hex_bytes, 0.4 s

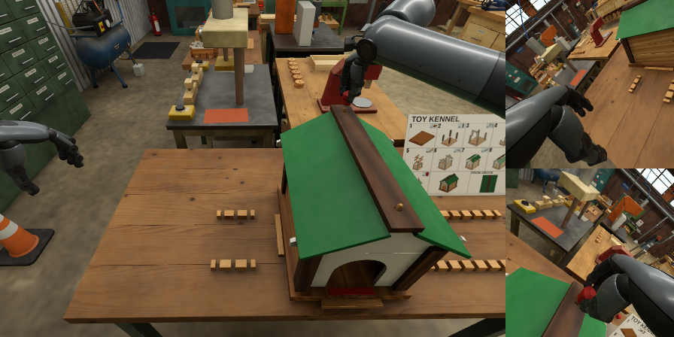R 255 296 607, 0 100 0, -1 0 100, 20, tips 16 31 123, 25 67 124, 6 67 125, -14 61 121. L -384 327 339, 0 100 0, -41 0 -91, 68, tips 16 -5 124, 27 -88 125, 6 -89 125, -16 -89 121. Base. Head 0 43. Camera 708, 0 68 73, 100 0 0

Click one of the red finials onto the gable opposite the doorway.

80C7FC80E7B27F2800F2F8008008008008008008008008008008008008008008008008008004A9800800800800800800800800800800800800800800800800800
